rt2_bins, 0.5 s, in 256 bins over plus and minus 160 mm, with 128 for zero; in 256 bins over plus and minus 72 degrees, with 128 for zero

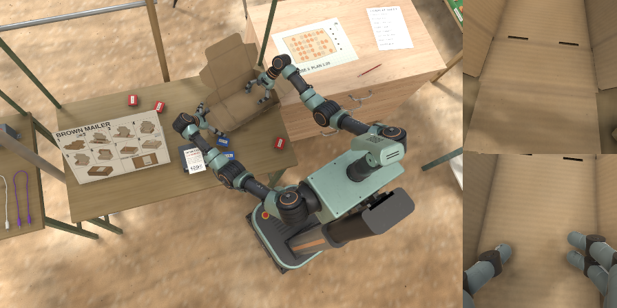R 643 -37 22, -2 55 -83, 98 16 8, 61, tips 0 -40 145, 12 38 146, -12 38 146. L 636 205 20, 2 -71 -71, -100 -7 4, 126, tips 0 101 127, 12 -102 129, -12 -101 130. Base. Camera 40 595 1601, 24 -22 -95, -54 -84 6

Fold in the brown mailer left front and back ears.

0 128 128 128 128 128 128 162 128 129 128 128 128 128 128 128 128 131 116 125 126 128 128 0 128 128 128 128 128 128 128 128 128 128 128 128
